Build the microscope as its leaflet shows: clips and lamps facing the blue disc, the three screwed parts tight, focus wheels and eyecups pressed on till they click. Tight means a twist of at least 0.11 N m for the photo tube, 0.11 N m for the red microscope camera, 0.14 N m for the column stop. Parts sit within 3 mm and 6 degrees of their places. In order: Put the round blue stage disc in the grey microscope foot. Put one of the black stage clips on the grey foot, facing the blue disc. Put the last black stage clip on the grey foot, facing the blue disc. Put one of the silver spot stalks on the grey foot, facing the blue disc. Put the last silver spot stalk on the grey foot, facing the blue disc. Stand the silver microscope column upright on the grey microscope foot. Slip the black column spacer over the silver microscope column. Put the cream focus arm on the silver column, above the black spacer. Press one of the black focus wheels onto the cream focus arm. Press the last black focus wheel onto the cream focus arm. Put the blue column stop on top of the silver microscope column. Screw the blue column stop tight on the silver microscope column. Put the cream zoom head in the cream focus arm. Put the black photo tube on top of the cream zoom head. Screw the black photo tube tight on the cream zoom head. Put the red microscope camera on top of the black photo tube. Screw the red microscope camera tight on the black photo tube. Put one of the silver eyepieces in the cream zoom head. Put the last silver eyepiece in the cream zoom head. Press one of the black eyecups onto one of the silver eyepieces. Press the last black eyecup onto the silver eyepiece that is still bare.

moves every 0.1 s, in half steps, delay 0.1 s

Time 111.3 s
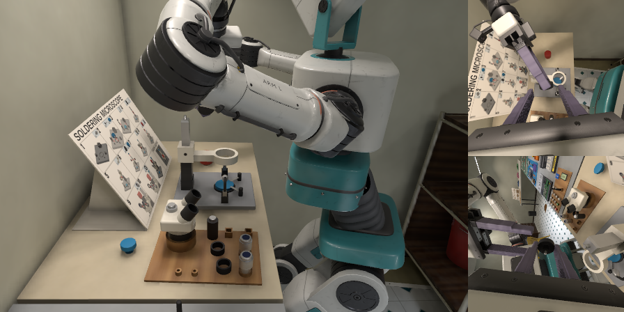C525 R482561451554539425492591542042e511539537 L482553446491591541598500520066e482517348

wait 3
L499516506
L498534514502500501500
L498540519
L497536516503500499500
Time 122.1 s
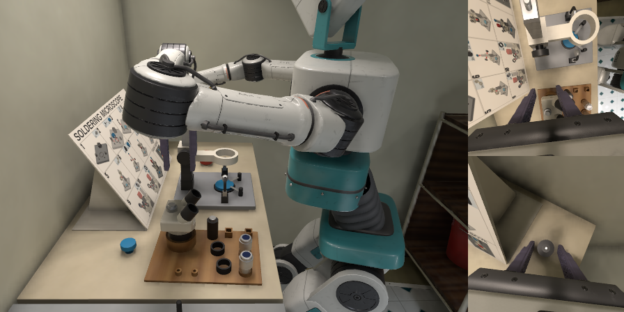C525 R421633537465593486464500593061e518553549 L466595430500600500600500502053e474530355

hold
R500498500500500500460
R500500500500500500460
R500500500500500500460
R500500500500500500460
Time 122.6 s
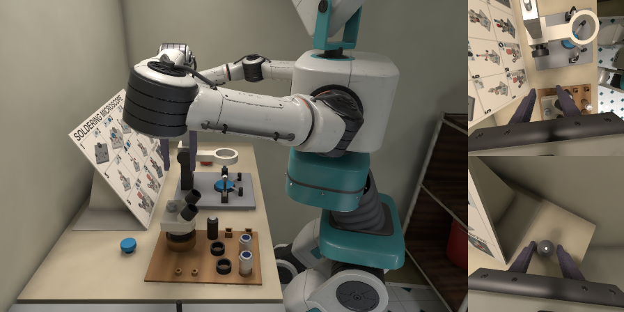C525 R421633537465593486464500593043e518553549 L466595430500600500600500502053e474530355

R500500500500500500490
R500500500500500500490
R500500500500500500490
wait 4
R504468502 L504474506500498500512
R513434501496500498500e512456517 L508446517500492500500e497488505
R538404500485496491500 L516420532500478500500e501452531
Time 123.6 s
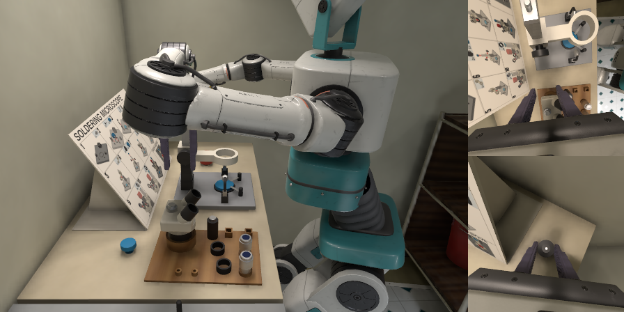C525 R421628538464592486464500593042e519548551 L466591431500600500600500504053e474528356

R561392493473492483500 L524404549500464500500e505430551
R580390480457488473500 L532400564500454500500e505430564
R593396462447484467500 L538408571500450500500e509434575
R602406442442482464500 L539416578500448500500e515434582
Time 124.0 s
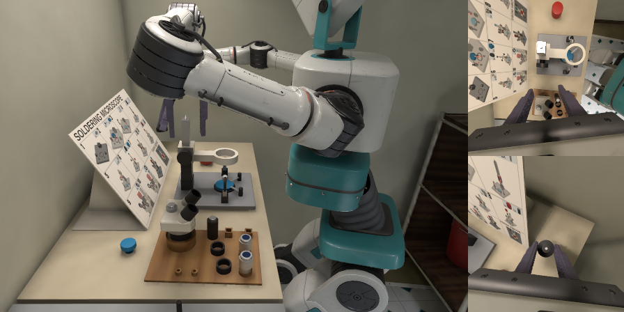C525 R436605535480590462460528587042e524541556 L472571442500600500594500533065e475513370

R608414429441482461500 L542422584500448500500e521438587
R611422419442482459500 L542430584500452500500e528444586
R608430411443480458500 L541438579500456500500e533450580
R606436406443478458500 L536448570502464501500
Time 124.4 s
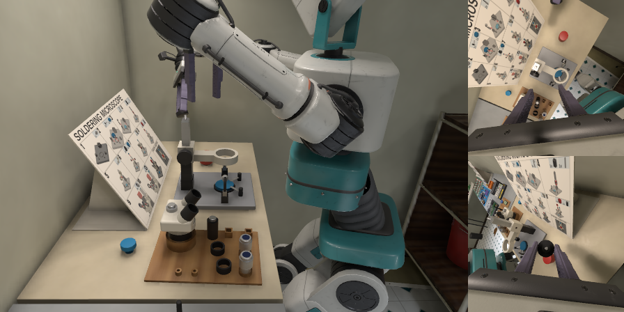C525 R459586518510567426465572560042e527544559 L482554460500600499575501566065e481500389

R601436402444478459500 L531460561502474501500
R592440402447478458500 L523488546501484498500
R581442403450478461500 L515514534501492498500
R560450409460482468500 L508528517
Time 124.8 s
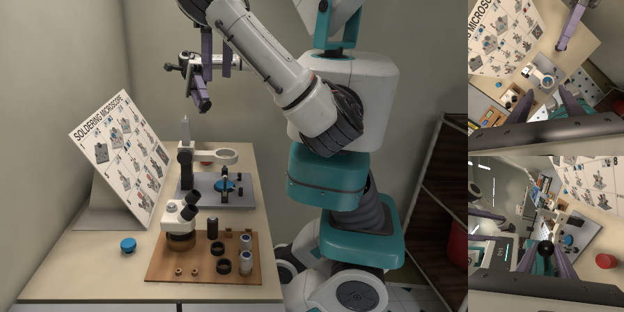C525 R480573497538526411485596522042e529554561 L488548472500600499562500578065e485497400

R542456416472486476500 L502528505502500501500
R524464425481490484500e487514485 L498516499
R511472439488494492500e484500486 L498506499
R501482456494498495500
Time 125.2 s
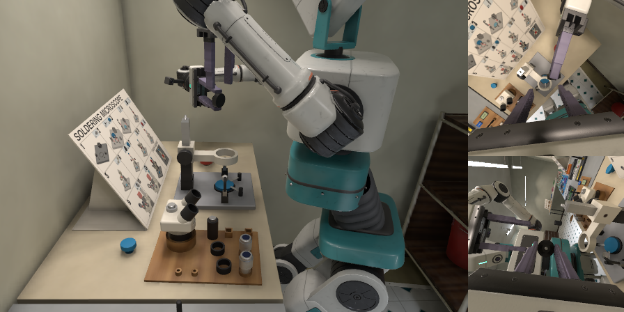C525 R488564479549502413499600502042e527558558 L489552474500600500562500579065e484498400

R497488470
R496494485
hold
R500500500
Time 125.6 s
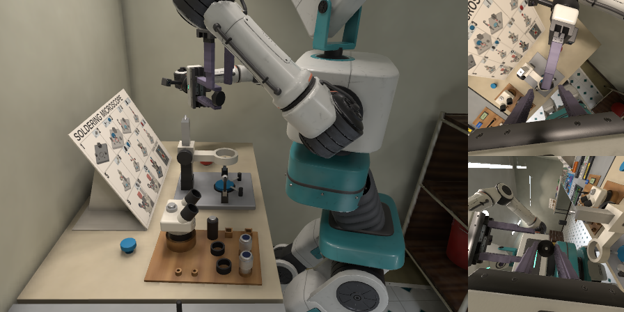C525 R487562474549500413500600500042e525558557 L489552474500600500562500578065e484498400

hold
hold
hold
hold
L500518500
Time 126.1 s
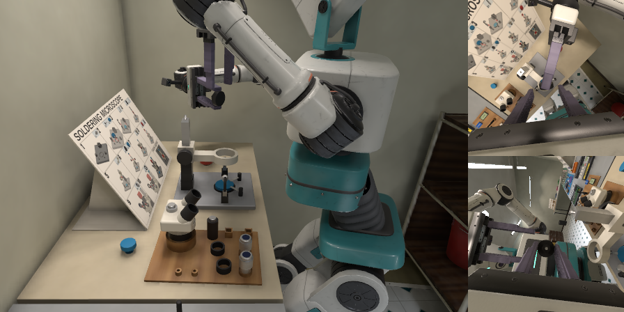C525 R488562474549500413500600500042e525558557 L489553474500600500562500578065e484498400

L500536500
L500542500
L502540501
L502532501
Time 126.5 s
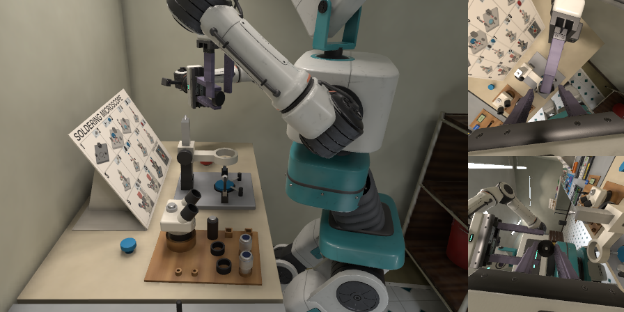C525 R488562474549500413500600500042e525558557 L489561474500600500562500578065e482501399

L500522500
L500512500
hold
hold
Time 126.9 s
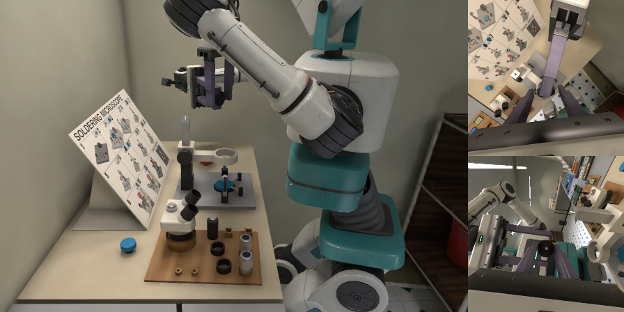C525 R488562474549500413500600500042e525558557 L489564474500600500562500578065e481502399

L500500500500500500460
L500500500500500500460
L500500500500500500460
L500500500500500500460
L500500500500500500460
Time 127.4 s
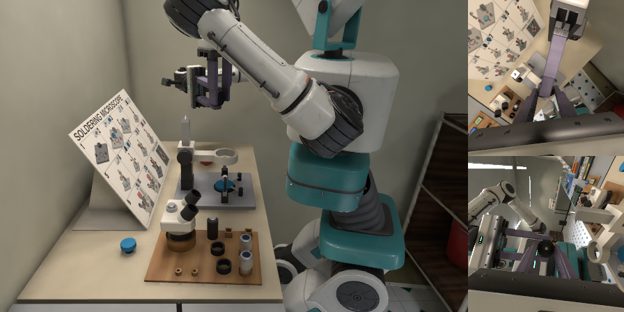C525 R488562474549500413500600500042e525558557 L489564474500600500562500578042e481502399

L500500500500500500490
L500500500500500500490
L500500500500500500490
hold
hold
hold
hold
R500500500500500500514
R500500500500500500511
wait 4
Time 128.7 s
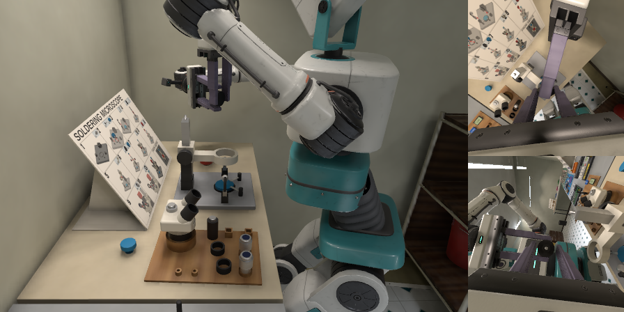C525 R488562474549500413500600500053e525558557 L489564474500600500562500578042e481502399

R491500514
R478500538
R474502561512500499500 L503504488499504502500
R481502577532502493500 L513512467499512502500
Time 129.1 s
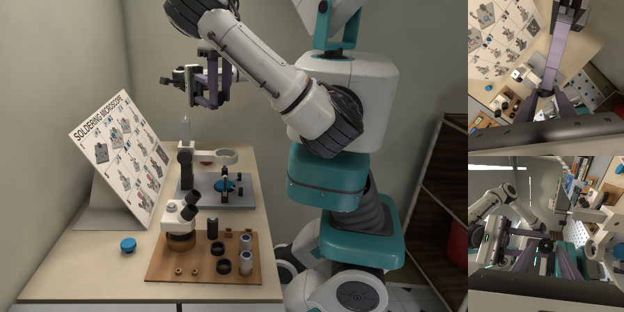C525 R484562482549503413501600504053e524556556 L489565473499600500563501578042e481502399

R493500576551506486500 L511522463499530506500e494500471
R507502565568510481500 L494534484498558510500e489512490
R518504557576514480500 L481538502493576514500
R520504551577522481500 L480532510491580515500
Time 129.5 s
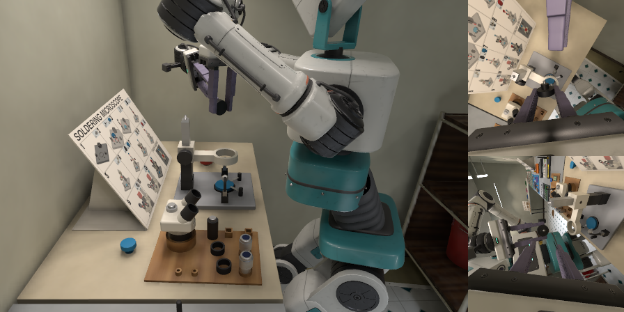C525 R485562497545537419516586549053e529541560 L488571469492600499588508547042e479504396

R523500550576528485500 L481524513491580515500
R526498552574532488500e554416516 L481522513488582516500
R525498551570538491500 L482520516486582516500
R526496552569544495500 L481520518482580516500
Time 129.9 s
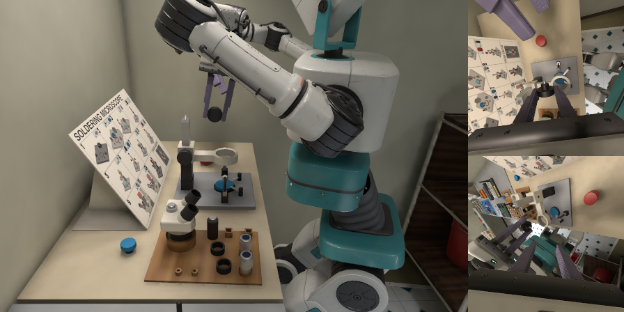C525 R490562508532574441541545579053e541523564 L484577472479598499597520485042e477509401

R526496554566548500500 L481520518480578515500
R523494555565550504500 L481520518477578516500e502506525
R522492552558550507500 L481520518475578515500e504504524
R521490550550548510500 L481518518473578516500
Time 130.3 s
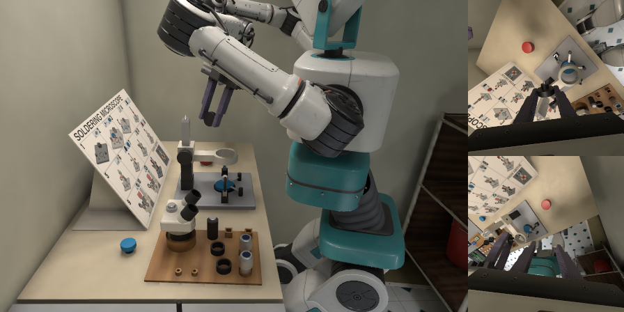C525 R495561520513596475570509571053e554511565 L480581476467594499567523430042e477511406

R518490551542542513500 L481518518471576515500
R517488548533534513500 L481520518467576513500
R516490541523524508500 L481520518465574514500
R513492533512512503500 L481518518464574516500
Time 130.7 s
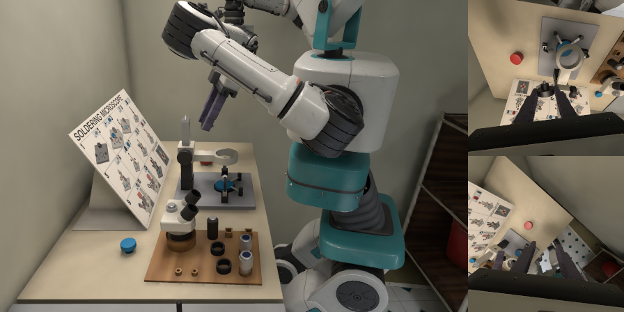C525 R499559531500600498586501550053e564508566 L476585480456590498514505401042e477513412

R510496520 L481518518462572515500
R505498509 L482518516458570514500
R499500502500500500500 L482518516456570515500
L482520516454570514500
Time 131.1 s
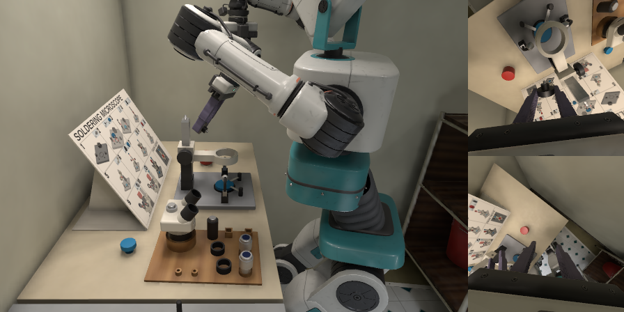C525 R501558533500600500587500549053e566508567 L471590484445583498462473412042e479514418

R501500498 L480520515451566515500
L481520513451564515500
L482522511451562515500
R500500500 L481524509452558513500
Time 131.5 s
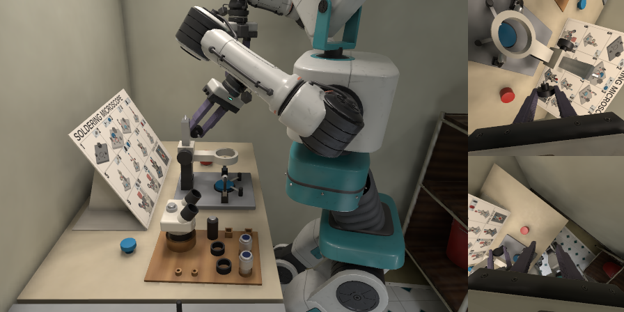C525 R501558533500600500587500549053e566508567 L467594487435576498432441456042e482515424

L480524500456548510500
L481526484463538509500
L486522474475526506500
L494512471490512502500
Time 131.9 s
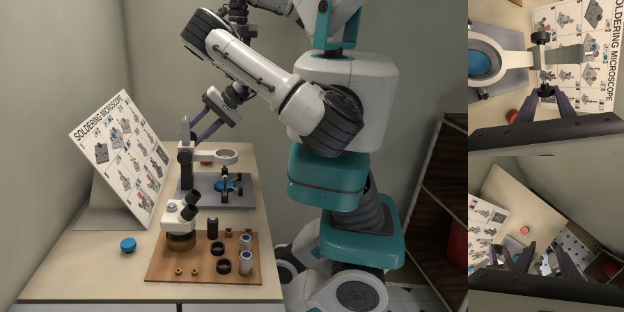C525 R501558533500600500587500549053e566508567 L463600484429571498430429496042e483516426

L499504478497504501500
L501502489
L499500497
hold
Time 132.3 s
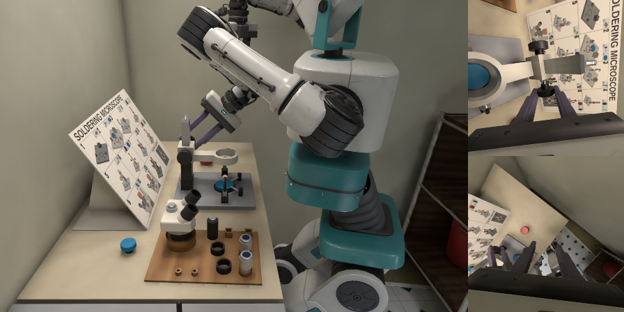C525 R501558533500600500587500549053e566508567 L463601481429570499430429498042e482515424

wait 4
L502500496
L503500493498498499500
L502500490
L501500489
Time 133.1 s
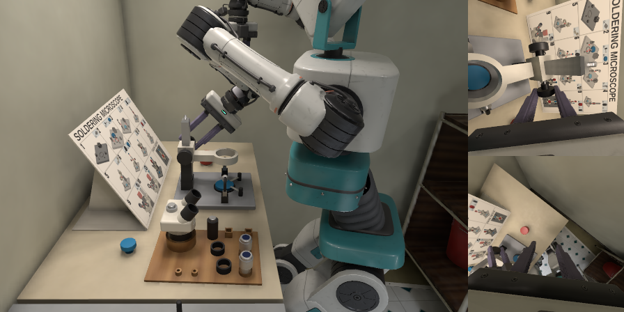C525 R501558533500600500587500549053e566508567 L463600480429570497430429498042e482515424

L500500487
L501500489
L501500487
L501498489
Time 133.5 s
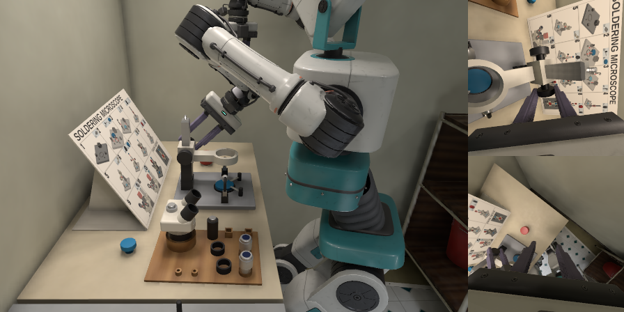C525 R501558533500600500587500549053e566508567 L463601477429570497430429498042e481514422

L501498494
hold
hold
L500500500500500500500
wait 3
L501500498500500500514
L501500498500500500511
hold
hold
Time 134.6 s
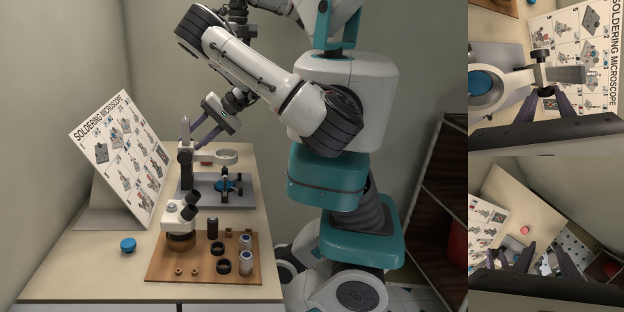C525 R501558533500600500587500549053e566508567 L463601477429570498430429498042e481514421

hold
hold
hold
hold
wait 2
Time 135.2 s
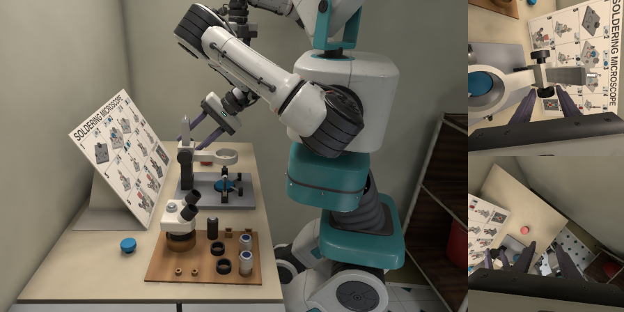C525 R501558533500600500587500549053e566508567 L463601476429570498430429497053e481514421

L524476500498500499500
L551450500500498500500
L573428499506494496500
L584414500513486491500
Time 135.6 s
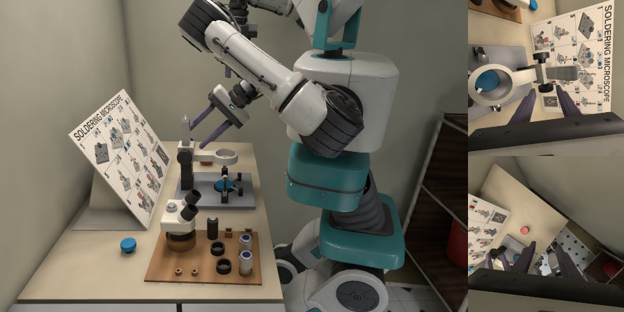C525 R501558533500600500587500549053e566508567 L473591477430571498429430495053e485508421

L575412495521474483500
L553416485528464478500
L510428456533454471500
L471446425537444469500
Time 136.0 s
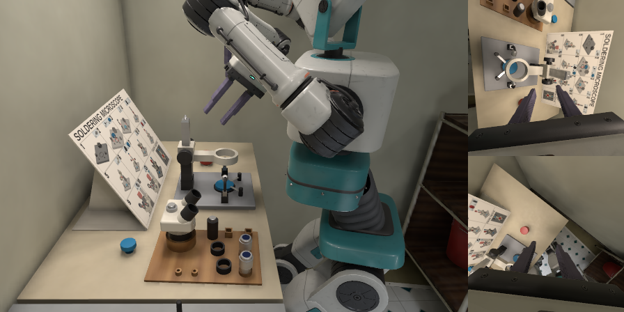C525 R501558534500600500587500549053e566508567 L484572472443582498424446463053e484501410

L459468395536438466500
L466484378532434464500e469526335
L477494370528430464500e488534337
L485500367523428464500e505544343
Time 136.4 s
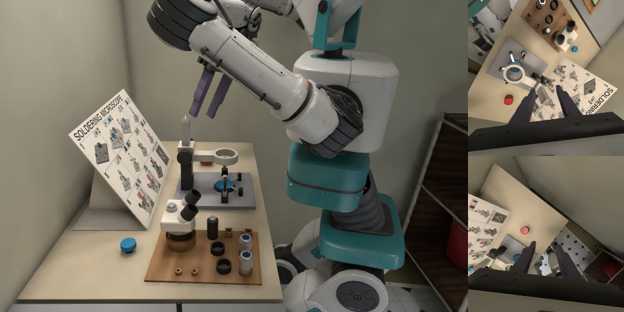C525 R501558533500600500587500549053e566508567 L477567446468595499445480419053e478507375

L489506367517430464500e519552355
L493510373512432466500e529554372
L495514387506442472500e535550397
L495520403501456478500e535546419
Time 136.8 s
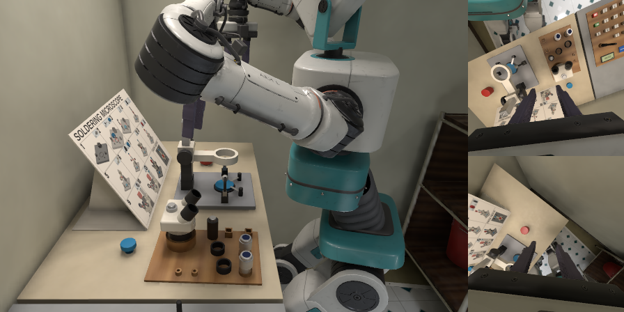C525 R501558533500600500587500549053e566508567 L475569419493600501488500401053e484519346

L495528425500472485500
L497534446500484491500
L499532464
L499524479496498498500
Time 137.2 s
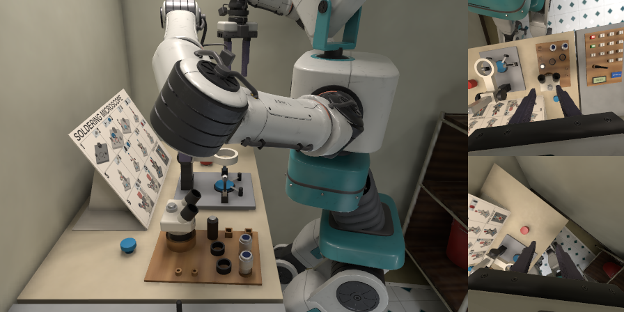C525 R501558533500600500587500549053e566508567 L474576406501600501503501400053e489527334

L498514490
hold
L500500500
hold
hold
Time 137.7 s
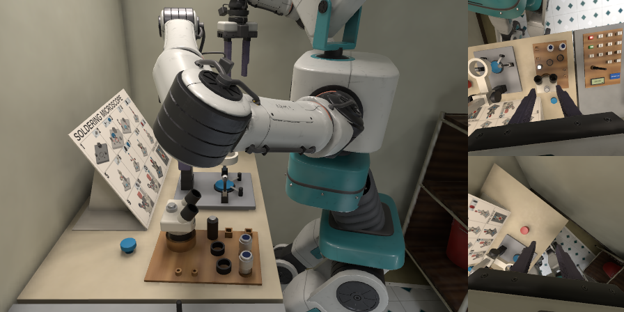C525 R501558533500600500587500549053e566508567 L474578405501600500503500400053e490528334

R500492500e500490500 L500492500e503490499
R500478500e500478500 L500478500e503476499
R500464500e500466500 L500464500e500466500
R500454500e498458499 L500454500e499460502
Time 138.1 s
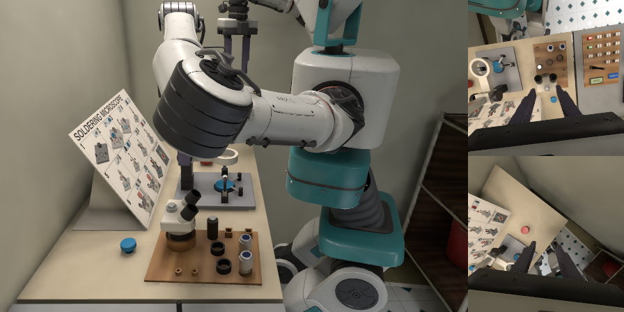C525 R501553533500600500587500549053e566504567 L474573405501600500503500400053e490524334

R500452500e498456499 L500452500e500456500
R500454500e498456499 L500454500e500456500
R500456500e500456500 L500456500e500456500
R500456500e500456500 L500456500e500456500
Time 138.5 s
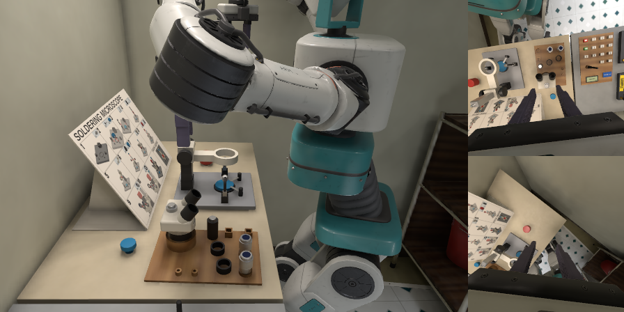C525 R501542533500600500587500549053e566494566 L474562405501600500503500400053e490514334

R500458500e500458500 L500458500e500456500
R500460500e500458500 L500460500e500458500
R500460500e500458500 L502460501e500458500
R500460500e500458500 L500460500e500460500
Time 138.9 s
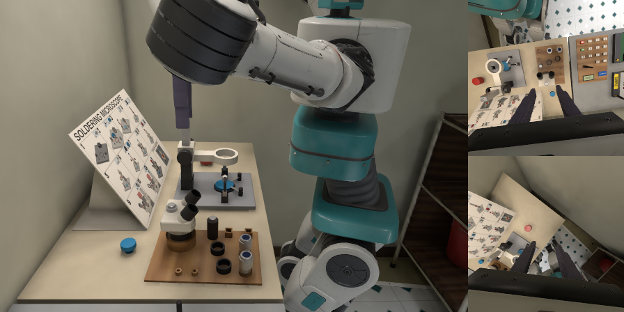C525 R501533533500600500587500549053e566484566 L474553405501600500503500400053e490504334

R500468500e501462503 L500468500e501462498
R500484500e501476503 L500484500e501476498
L500496500
R500500500
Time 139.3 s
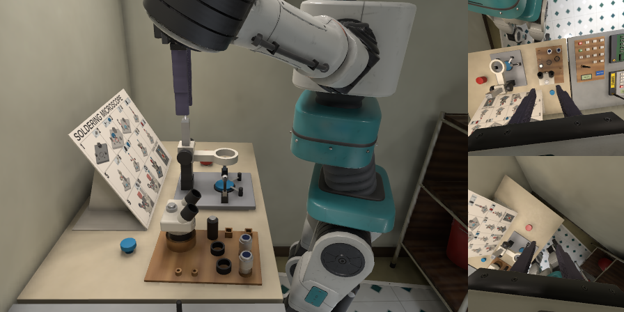C525 R501529533500600500587500549053e566479567 L474549405501600500503500400053e490499334

hold
hold
hold
B496500500
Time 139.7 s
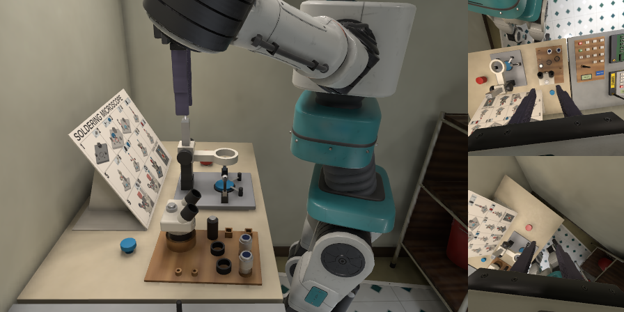C525 R501529533500600500587500549053e566479567 L474548405501600500503500400053e490499334

B484500500
B468500500
B456500500
B451500500
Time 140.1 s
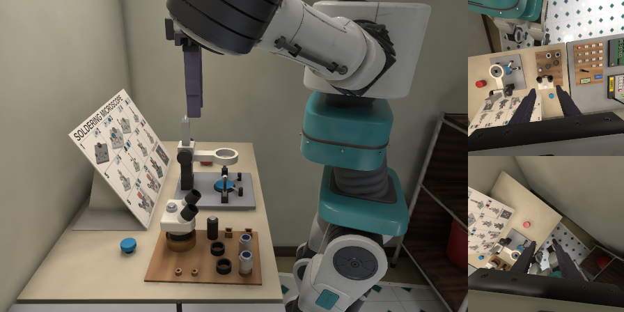C525 R512529529500600500587500549053e577479563 L486548401501600500503500400053e501499330

B453500500
B463500500
B479500500
hold
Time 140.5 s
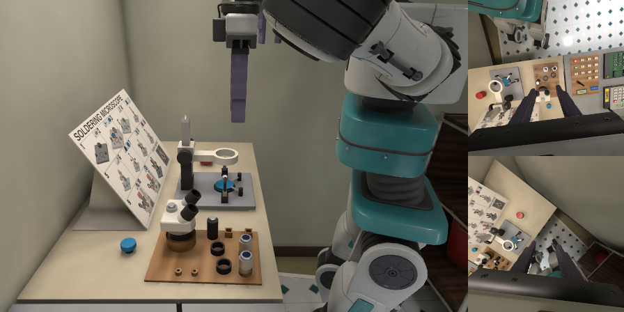C525 R529528524499600500587500549053e593479558 L502548395501600500503500400053e517499325

hold
hold
hold
hold
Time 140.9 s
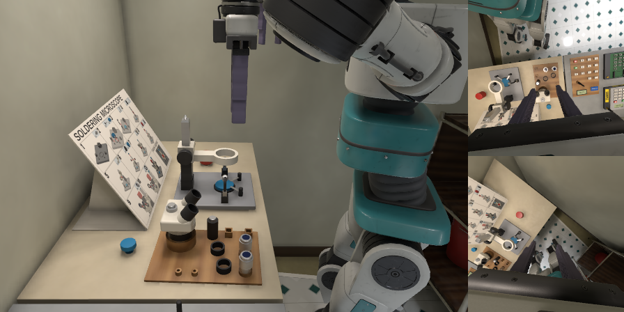C525 R528529524500600500587500549053e593479558 L501548396501600500503500400053e517499325

hold
hold
L480522500500494500500
L458548500500486500500
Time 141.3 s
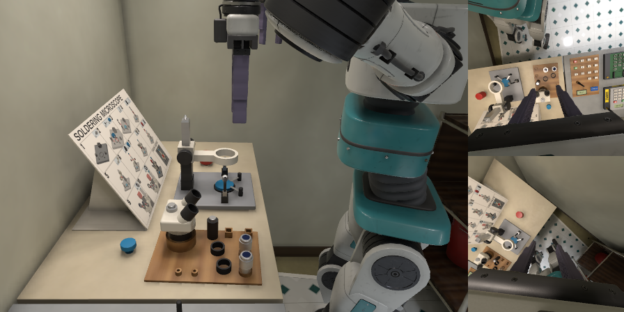C525 R528529524500600500587500549053e593479558 L499550396501600500505500400053e516499325

L439568503500464500500
L428578504499440502500
L426578503499426502500
L426574503499420502500e481510518
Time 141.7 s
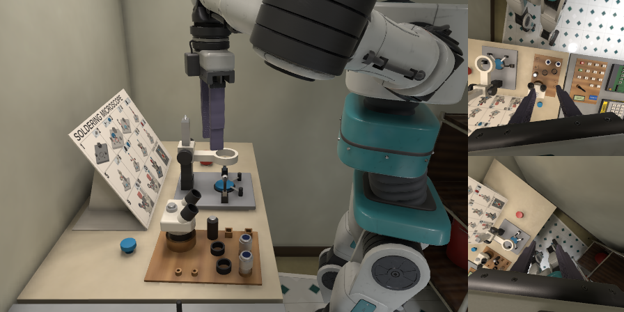C525 R528529524500600500587500549053e593479558 L485567396502600499544499410053e512505328

L426572503501416503500
L426570503500416504500
L426572503498416504500
L426570503501416503500
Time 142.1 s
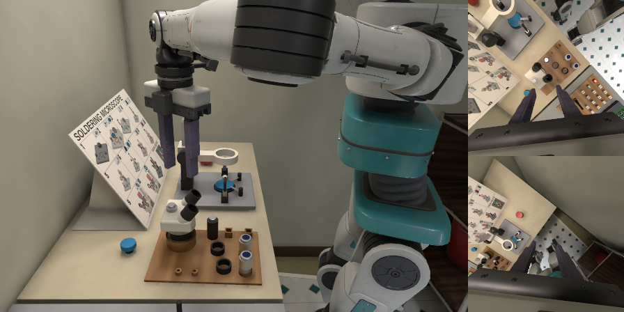C525 R528529524500600500587500549053e593479558 L468583397501600499589498455053e506508334

L426572503501416503500
L428572504500416504500e472520540
L429574505500416504500e473520545
L432576504501418503500
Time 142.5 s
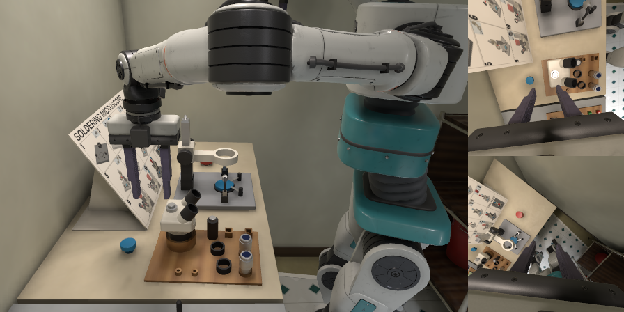C525 R528529524500600500587500549053e593479558 L452599397501600500598499517053e500513343

L438578504501428503500
L446576503501444503500
L459568503501466503500
L471558504501482503500
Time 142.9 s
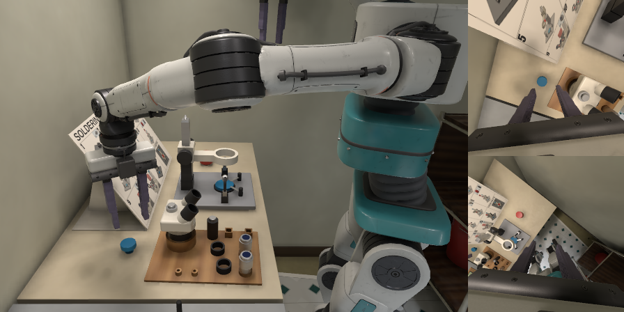C525 R528529524500600500587500549053e593479558 L441616398501600500583499556053e495522354

L485544504
L495532502
L497518501
L499506502499500502500
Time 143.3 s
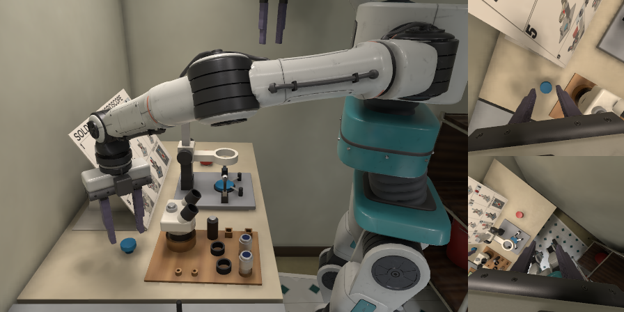C525 R528529524500600500587500549053e593479558 L439623398501600500581499559053e494527357

hold
hold
hold
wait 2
L500516500
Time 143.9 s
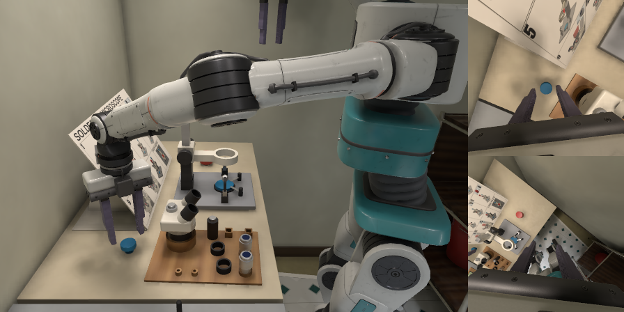C525 R528529524500600500587500549053e593479558 L439624398500600500581500559053e494527357

L500534500502498501500
L500536500
L501526498
L501514498
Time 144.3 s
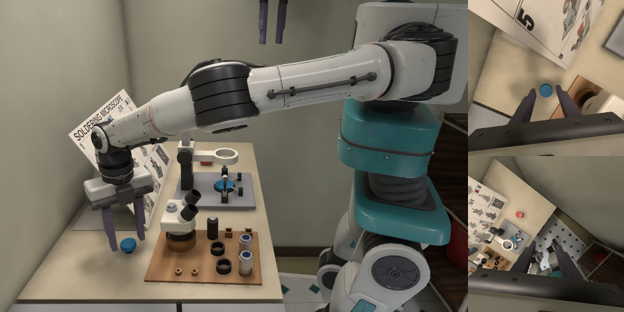C525 R528529524500600500587500549053e593479558 L439630398500600501580500560053e495530358

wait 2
L500500500500500500460
L500500500500500500460
L500500500500500500460
hold
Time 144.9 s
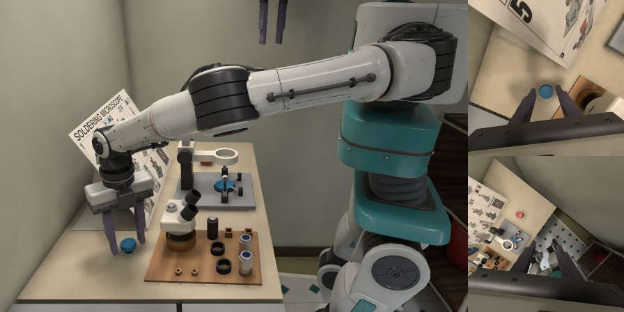C525 R528529524500600500587500549053e593479558 L439631398500600501580500560043e495531359

L500500500500500500465
hold
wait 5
L502472505
L505442513500496500500
